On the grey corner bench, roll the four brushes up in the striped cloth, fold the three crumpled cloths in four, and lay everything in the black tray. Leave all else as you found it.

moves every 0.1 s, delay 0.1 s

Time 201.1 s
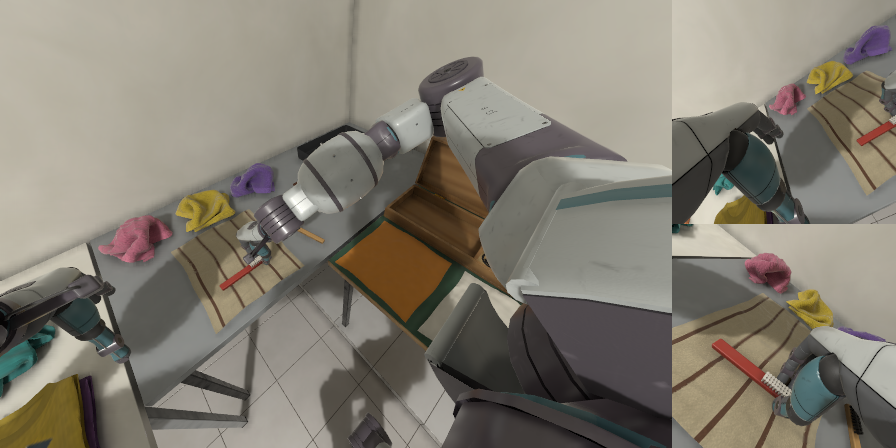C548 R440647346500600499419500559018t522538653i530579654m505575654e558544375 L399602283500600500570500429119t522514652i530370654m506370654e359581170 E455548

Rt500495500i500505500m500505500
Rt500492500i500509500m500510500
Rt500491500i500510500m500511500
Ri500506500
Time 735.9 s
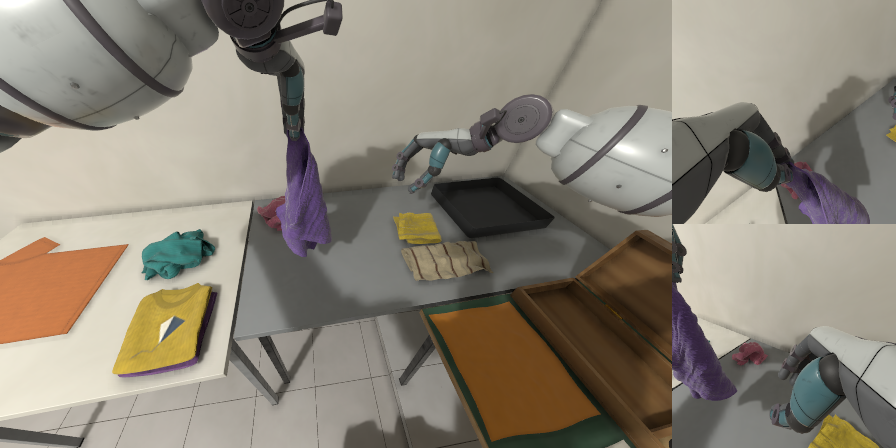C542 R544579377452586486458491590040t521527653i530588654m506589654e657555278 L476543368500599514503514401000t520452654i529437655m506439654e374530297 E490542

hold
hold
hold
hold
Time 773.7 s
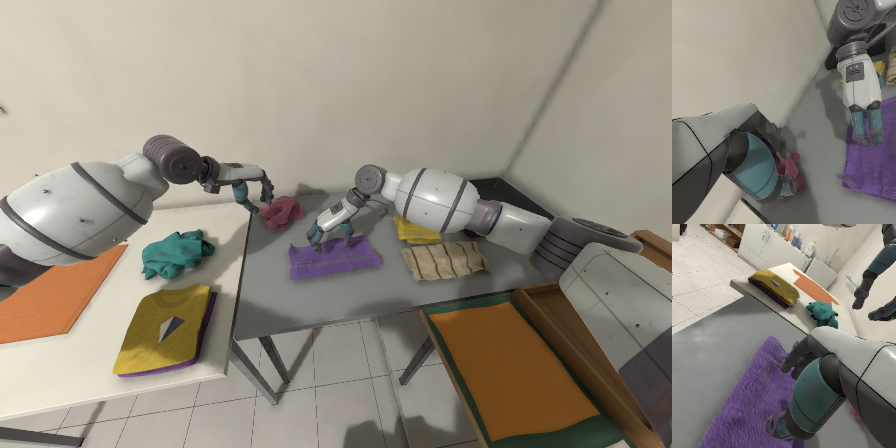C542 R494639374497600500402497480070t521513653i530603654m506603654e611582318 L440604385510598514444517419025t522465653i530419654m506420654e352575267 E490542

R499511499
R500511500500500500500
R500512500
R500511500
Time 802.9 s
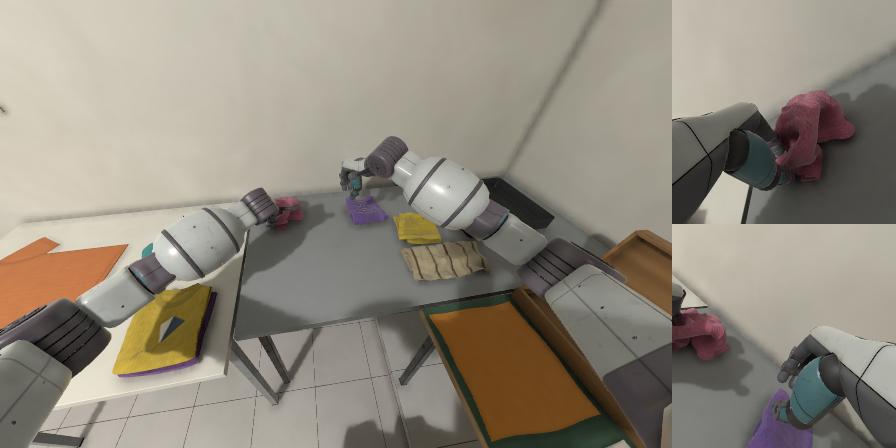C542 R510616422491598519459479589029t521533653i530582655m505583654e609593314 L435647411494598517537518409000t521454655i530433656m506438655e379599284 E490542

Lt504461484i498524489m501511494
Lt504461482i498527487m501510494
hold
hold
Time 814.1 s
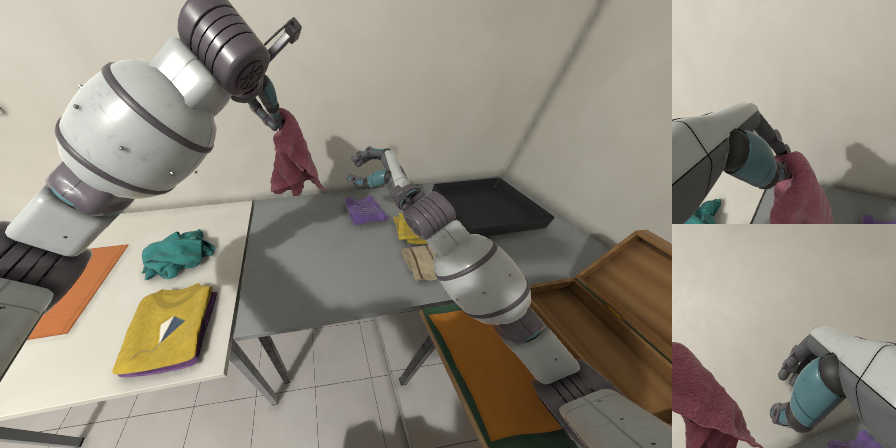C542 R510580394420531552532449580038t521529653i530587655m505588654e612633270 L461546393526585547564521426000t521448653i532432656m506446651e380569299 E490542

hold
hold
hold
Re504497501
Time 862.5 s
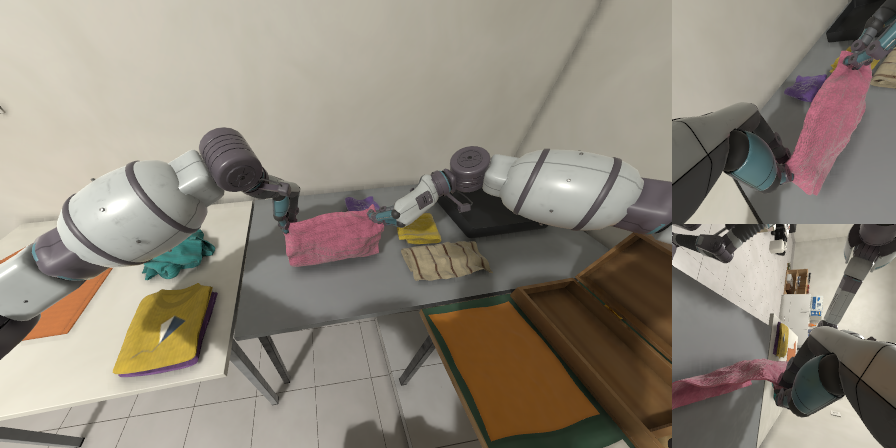C542 R526606370435559548440500420000t520548653i529561654m507561653e651553289 L465605360497600492468491406000t522452653i531438655m505441653e365581281 E490542

R503516482499501499500 L503517482500502500500e494506490
R503517482 L503517482
R503517482499501499500 L503517482500501500500
R503516482 L503516482499501500500
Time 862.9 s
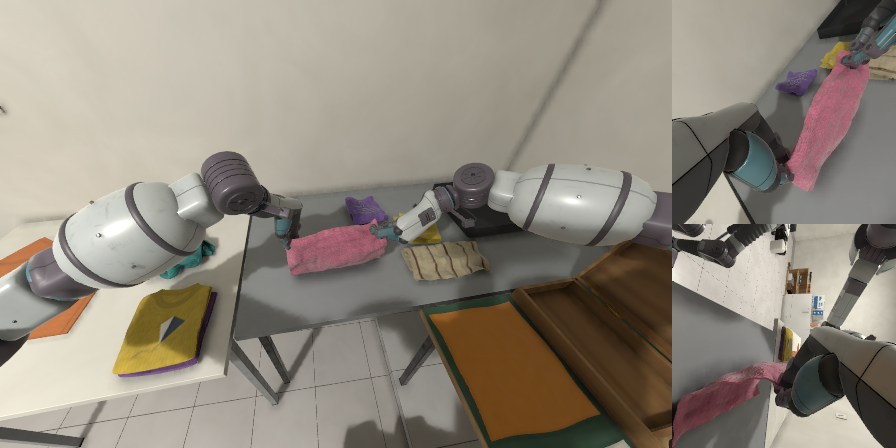C542 R528612362437561548439500420000t520548653i529561654m507561653e654553284 L466612352497600492467492406000t522452653i531438655m505441653e362584277 E490542

R503516482499501499500 L503517482499502500500
R503517482499501499500 L503517482
R502517482499501499500 L503518482
R503517482499502499500 L503517482500501500500
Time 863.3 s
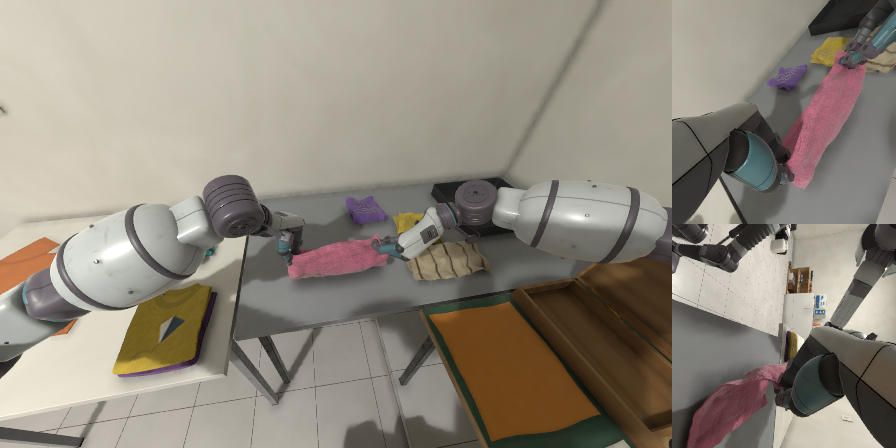C542 R529620354438562548438500421000t520548653i529561654m507561653e656554280 L468619344497600491465491407000t522453653i531438655m505441653e361588272 E490542

R503516482499502499500 L503517482
R503516482499501499500e505498491 L503516482500501500500
R503515484499501499500e504497493 L503515485
R503513487 L502513487500501500500
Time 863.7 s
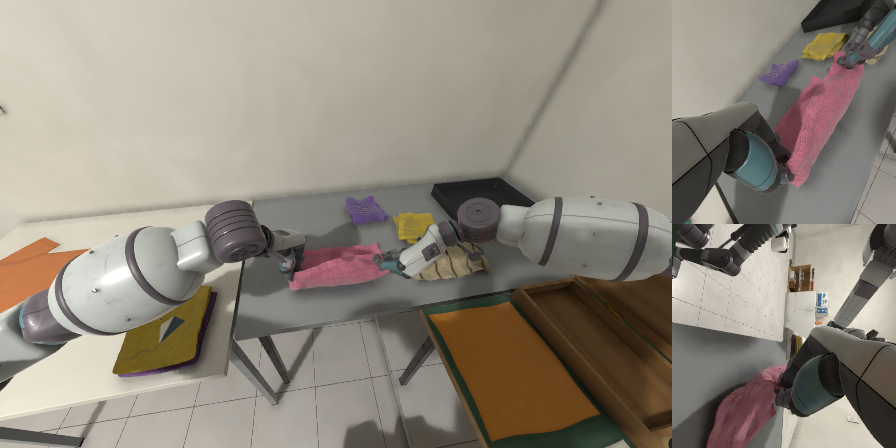C542 R530627347440564549436500423000t520548653i529561654m507561653e658554276 L469626337497600492464491407000t522453653i531438655m505441653e359592267 E490542

R502510490500501499500 L502510490
R501506493 L501506493
R500503496 L501503496
L500501499
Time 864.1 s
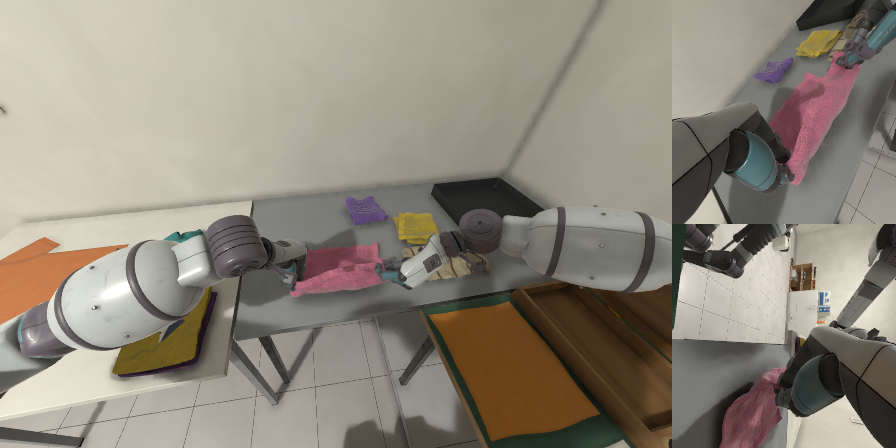C542 R531630343441564550436500424000t520548653i529561654m507561653e660554273 L470630333497600492463491407000t522453653i531438655m505441653e359594264 E490542

Le499496502
hold
hold
hold
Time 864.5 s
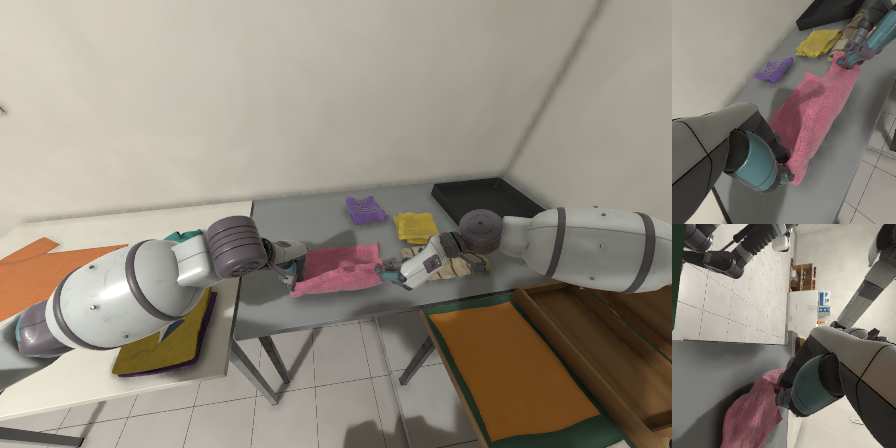C542 R531630343441564550436500423000t520548653i529561654m507561653e660554273 L470630333497600492463491407000t522453653i531438655m505441653e358593265 E490542

hold
R500499504498501500500 L499499504499501501500
R500497508497502501500 L499497509498502501500
R499495513495503501500 L499495516497502501500
R498494516494503501500 L498494520496503502500
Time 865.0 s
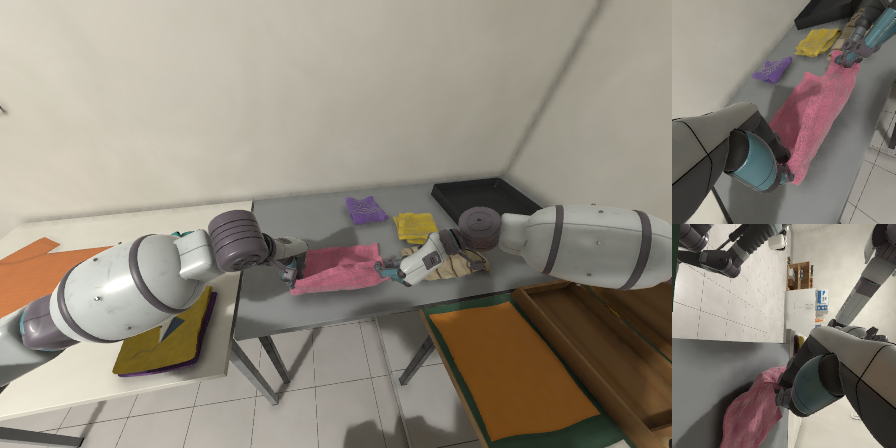C542 R531629346442566548434496425000t520548653i529561654m507561653e659554275 L469629336495599489461489408000t522452653i531438655m505441653e359592267 E490542

R498494518494503501500 L498494522495503502500
R499496519494504501500 L498496522495503502500
R499498518494504502500 L498498521496503502500
R498498517494503502500e493501512 L498499520496503502500
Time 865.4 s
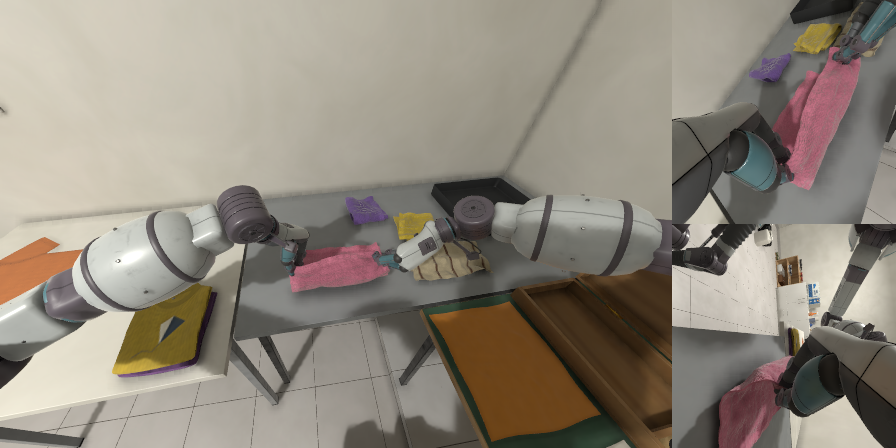C542 R530627352443569545431490429000t520548653i529561654m507561653e657555278 L468627344492598483458482411000t522452653i531438655m505441653e362590273 E490542

R499500518495503501500e493501512 L497501520496503502500
R498502519496504501500e493503511 L497502521497503502500
R498507517496504501500e493506510 L497506521497502502500
R498506517497504502500e493505510 L498506521498502502500
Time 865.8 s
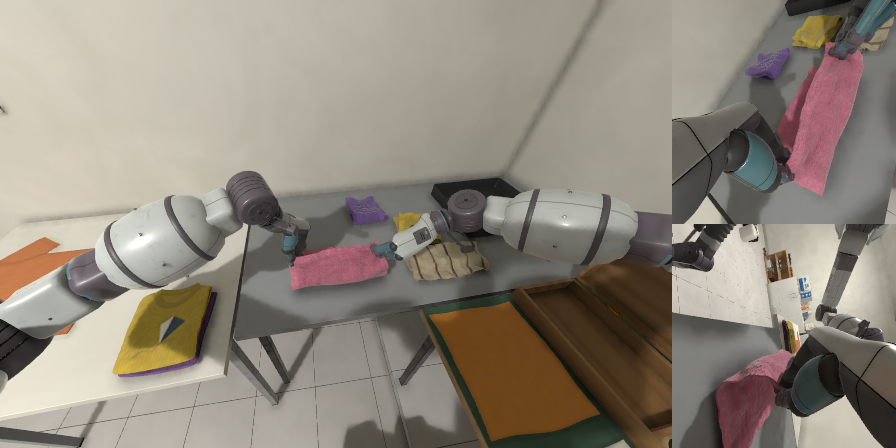C542 R529629361444571542427482434000t520548653i529561654m507561653e653557285 L467628354488597478455475414000t523452653i531437655m505442653e368588280 E490542

R499508518497504502500 L498509520498502502500
R498508518497504501500 L497509519497502501500
R498509517497504501500 L497509519497502501500
R498510517497504501500e493514506 L497510519498502502500
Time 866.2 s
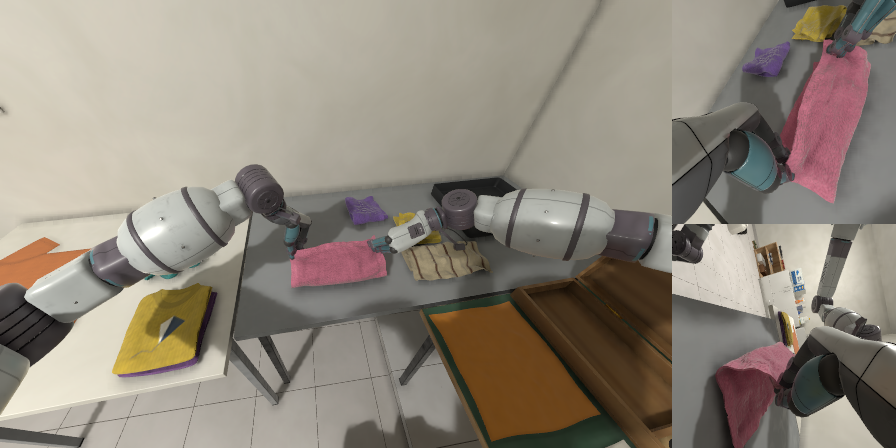C542 R528631367445572542425478438000t520548653i529561654m507561653e651559288 L466631361486596474453471417000t523452653i531437655m505442653e371588284 E490542

R498511517497504501500 L498511519499502501500
R498511516498503501500 L497511518500502501500
R498511517499503500500e491515507 L497512517500502500500
R498513516498502499500 L497512516501502500500
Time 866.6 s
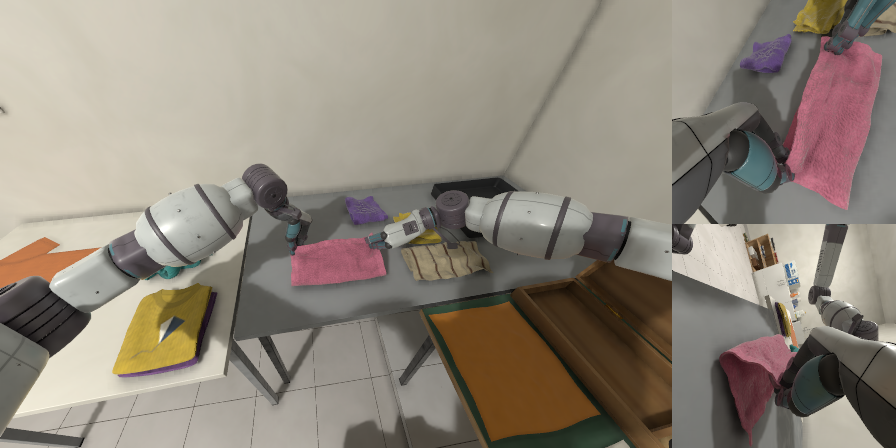C542 R528637375446573542422475443000t520548654i529561654m507561653e646566292 L465637370484595473451468419000t523452653i531437655m505442653e376589288 E490542

R499514515498502500500 L497514515
R498513514499502500500 L497515514500501500500
R499513511 L498514511500501500500e504501503
R500511508 L499512509
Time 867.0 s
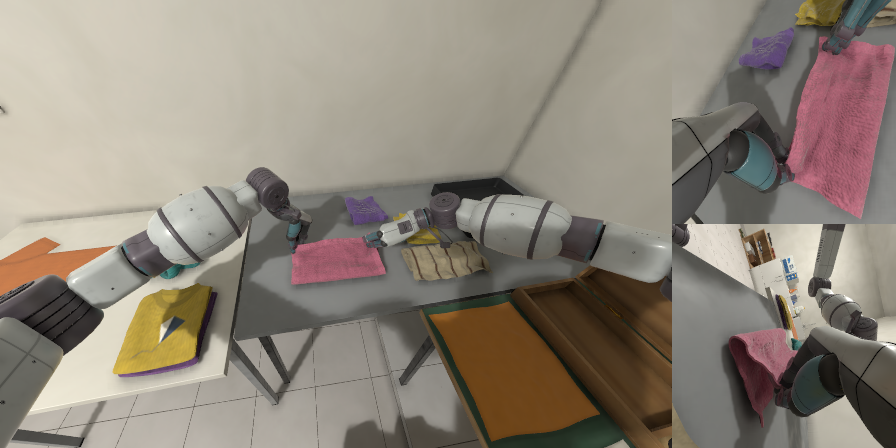C542 R527642381447574541421474445000t520548654i529561654m507561653e643570295 L464642375483595473450468420000t523452653i531437655m505442653e378590289 E490542

R500509505500501500500e496511500 L498510506
R500506504e497511499 L499507503
R500503502e498506500 L499504501
Re500502500
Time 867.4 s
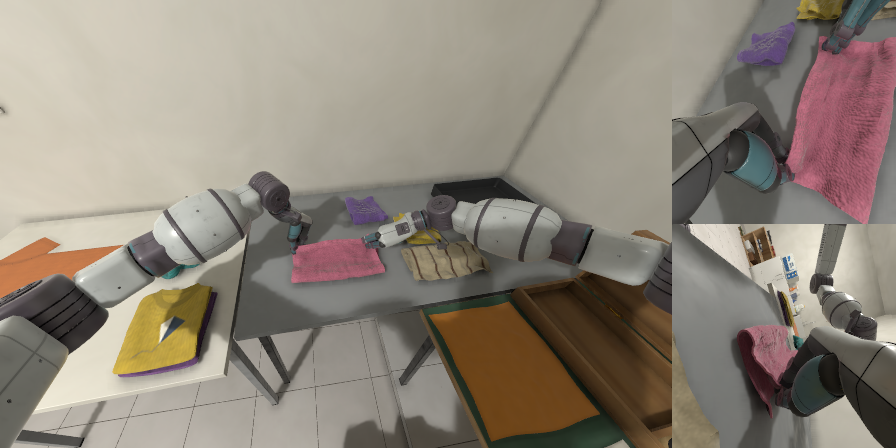C542 R527646383447574542421474445000t520548654i529561654m507561653e641574296 L464646377483595473449468420000t523452653i531437655m505442653e380590290 E490542

hold
hold
hold
hold
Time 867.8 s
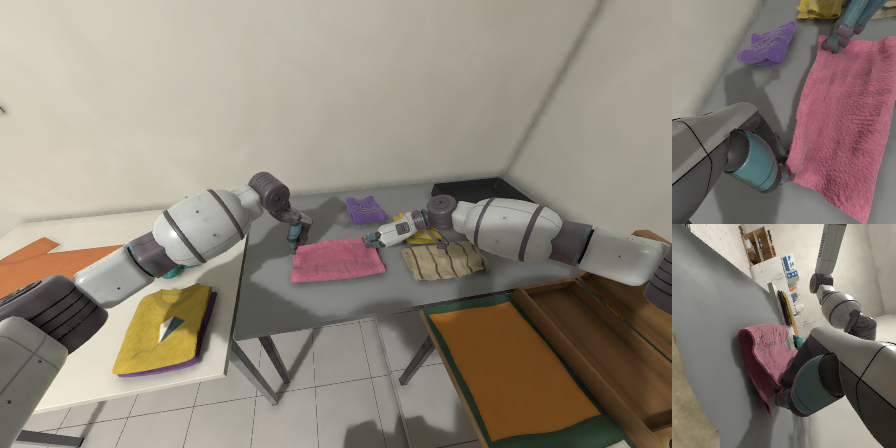C542 R527645383447574542420474445000t520548654i529561654m507561653e641574296 L464646377483595473449469420000t523452653i531437655m505442653e380591290 E490542

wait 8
Rt505534485i499478490m500493496 Lt502467485i497523489m502507496
Rt503519492i500491496m499502499 Lt500481492i498508496m501497499
Rt502499498i500511501m499514501 Lt499501498i499492499m500486501
Rt501489500i500519501m499515501 Lt498512500i499484500m500481502
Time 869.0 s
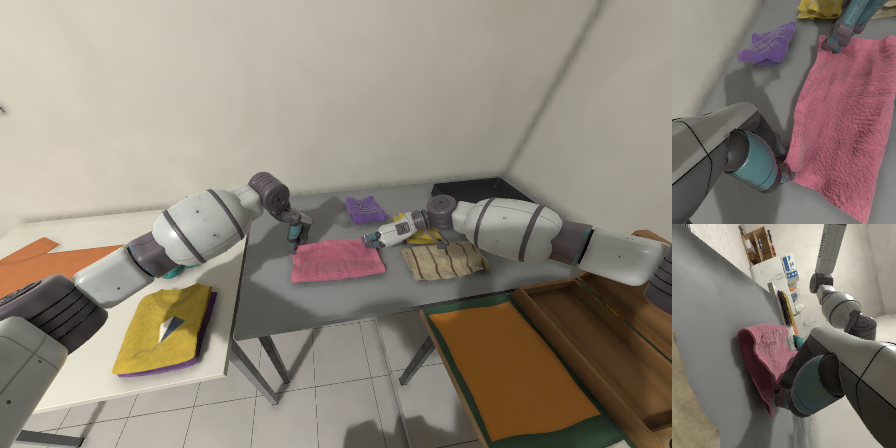C542 R527645383447574542420474445000t520546653i530561654m506563653e641574296 L464646377483595474449469420000t524451653i530434656m506439653e380591289 E490542

Rt502488500i500519499m500517501 Lt498515501i500484499m500481502
Rt501489501m500509501 Li500490500m500489501
Rt500496500i500504499m500504500 Lt500504500i500497500m500497500
Ri500499500 Li500501500
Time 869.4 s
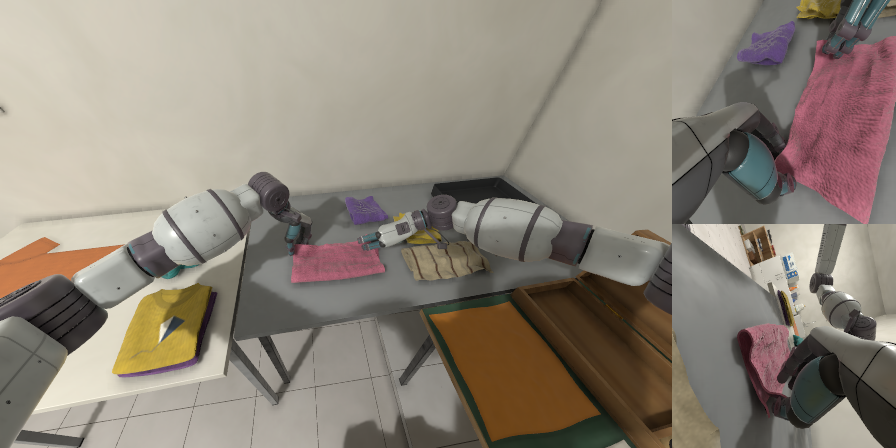C542 R527645383447574542420474445025t521535653i530582654m506581654e641574295 L463646377483595474449469420026t521465653i530418655m506418655e379591289 E490542

Rt500501500m500499500 Lt500499500
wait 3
R506500503499499499500 L495499504501500500500
R512498507 L489498507502500499500
R517495510498499499500 L483496510502500498500
